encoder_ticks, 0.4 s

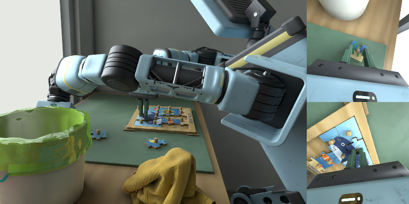R joints 136 -10 -98 62 100 -87 141, 546 109 45, 1 -3 -100, 94 33 0, 11. L joints 140 31 -130 48 93 -100 -46, 617 490 36, -34 52 -78, 83 55 1, 33. Torso joints 231. Base. Camera -9 836 348, 55 -79 -26, -81 -58 4
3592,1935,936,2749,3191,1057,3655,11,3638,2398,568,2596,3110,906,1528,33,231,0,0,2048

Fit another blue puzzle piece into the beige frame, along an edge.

3585,1937,931,2755,3184,1066,3658,0,3636,2397,568,2591,3109,907,1525,33,230,0,0,2048
